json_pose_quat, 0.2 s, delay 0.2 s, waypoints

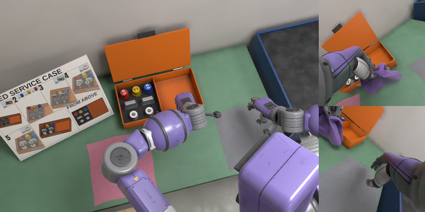R 394 -251 107, 2 0 -100, 100 2 2, 44, tips 15 29 124, 21 88 125, 4 88 125, -10 40 66. L 513 -7 133, 2 0 -100, -99 14 -2, 1, tips 14 -32 125, 23 -47 125, 3 -49 126, -12 -48 122. Base. Camera 69 255 1300, 39 -13 -91, -38 -93 -3
{"right": {"position": [0.394, -0.251, 0.107], "rotation": [0.008, 0.701, 0.713, 0.009], "gripper": 0.044, "thumb": [0.015, 0.029, 0.124], "index": [0.021, 0.088, 0.125], "middle": [0.004, 0.088, 0.125], "ring": [-0.010, 0.040, 0.066]}, "left": {"position": [0.513, -0.007, 0.133], "rotation": [0.007, -0.657, 0.754, -0.007], "gripper": 0.001, "thumb": [0.014, -0.032, 0.125], "index": [0.023, -0.047, 0.125], "middle": [0.003, -0.049, 0.126], "ring": [-0.012, -0.048, 0.122]}, "base": [0.000, 0.000, 0.000]}

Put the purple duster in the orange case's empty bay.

{"right": {"position": [0.394, -0.250, 0.108], "rotation": [0.009, 0.703, 0.711, 0.007], "gripper": 0.043, "index": [0.021, 0.087, 0.125]}, "left": {"position": [0.543, -0.012, 0.128], "rotation": [0.006, -0.654, 0.756, -0.008], "gripper": 0.000, "thumb": [0.017, -0.057, 0.116], "index": [0.019, -0.035, 0.119], "middle": [0.005, -0.043, 0.122]}}
